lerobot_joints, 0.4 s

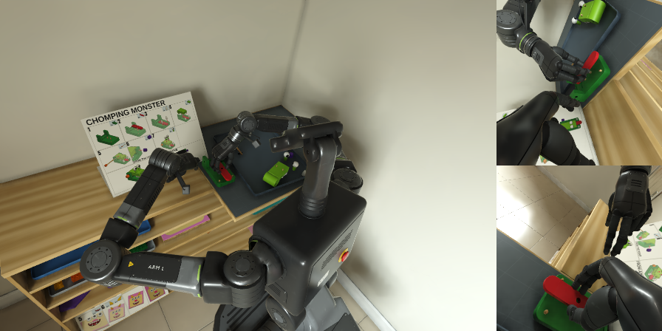R joints 95 45 -80 102 102 -63 -25, 497 -94 859, 0 0 -100, 19 98 0, 23, tips 15 27 124, 24 65 125, 6 65 125, -10 43 56, -22 42 51. L joints 89 42 -68 108 82 -61 -35, 539 72 902, 47 0 -88, 0 100 0, 96, tips 15 12 123, 24 -106 124, 6 -106 125, -10 -40 66, -21 -39 60. Torso joints 171. Base. Camera -86 457 1663, 46 -56 -69, -69 -71 12
{"right_j1.pos": 95.2, "right_j2.pos": 44.6, "right_j3.pos": -80.3, "right_j4.pos": 101.8, "right_j5.pos": 102.3, "right_j6.pos": -62.7, "right_j7.pos": -25.4, "right_grip.pos": 24, "right_thumb_x.pos": 15.3, "right_thumb_y.pos": 27.1, "right_thumb_z.pos": 124.2, "right_index_x.pos": 24.0, "right_index_y.pos": 64.9, "right_index_z.pos": 125.4, "right_middle_x.pos": 6.1, "right_middle_y.pos": 65.0, "right_middle_z.pos": 125.3, "right_ring_x.pos": -9.8, "right_ring_y.pos": 43.3, "right_ring_z.pos": 55.7, "right_little_x.pos": -21.9, "right_little_y.pos": 41.6, "right_little_z.pos": 50.7, "left_j1.pos": 89.3, "left_j2.pos": 42.1, "left_j3.pos": -67.9, "left_j4.pos": 108.4, "left_j5.pos": 81.6, "left_j6.pos": -61.4, "left_j7.pos": -34.6, "left_grip.pos": 100, "left_thumb_x.pos": 15.1, "left_thumb_y.pos": 12.2, "left_thumb_z.pos": 123.0, "left_index_x.pos": 23.6, "left_index_y.pos": -105.9, "left_index_z.pos": 124.3, "left_middle_x.pos": 6.4, "left_middle_y.pos": -106.2, "left_middle_z.pos": 125.1, "left_ring_x.pos": -9.6, "left_ring_y.pos": -39.9, "left_ring_z.pos": 65.8, "left_little_x.pos": -21.3, "left_little_y.pos": -38.7, "left_little_z.pos": 60.0, "t1.pos": 171.1, "forward.pos": 0.0, "left.pos": 0.0, "turn_left.pos": 0.0}

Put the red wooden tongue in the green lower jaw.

{"right_j1.pos": 94.8, "right_j2.pos": 44.7, "right_j3.pos": -80.4, "right_j4.pos": 101.8, "right_j5.pos": 102.1, "right_j6.pos": -62.5, "right_j7.pos": -25.7, "right_grip.pos": 8, "right_thumb_x.pos": 17.1, "right_thumb_y.pos": 43.3, "right_thumb_z.pos": 119.5, "right_index_x.pos": 22.7, "right_index_y.pos": 55.6, "right_index_z.pos": 122.7, "right_middle_x.pos": 6.3, "right_middle_y.pos": 55.5, "right_middle_z.pos": 121.3, "right_ring_x.pos": -9.9, "right_ring_y.pos": 43.6, "right_ring_z.pos": 55.6, "right_little_x.pos": -21.2, "right_little_y.pos": 40.8, "right_little_z.pos": 51.4, "left_j1.pos": 89.3, "left_j2.pos": 42.1, "left_j3.pos": -67.9, "left_j4.pos": 108.4, "left_j5.pos": 81.6, "left_j6.pos": -61.4, "left_j7.pos": -34.6, "left_grip.pos": 100, "left_thumb_x.pos": 15.1, "left_thumb_y.pos": 12.3, "left_thumb_z.pos": 122.7, "left_index_x.pos": 23.7, "left_index_y.pos": -105.4, "left_index_z.pos": 124.8, "left_middle_x.pos": 6.3, "left_middle_y.pos": -106.2, "left_middle_z.pos": 125.0, "left_ring_x.pos": -9.6, "left_ring_y.pos": -40.3, "left_ring_z.pos": 65.5, "left_little_x.pos": -21.1, "left_little_y.pos": -38.6, "left_little_z.pos": 60.0, "t1.pos": 171.1, "forward.pos": 0.1, "left.pos": 0.1, "turn_left.pos": 0.0}
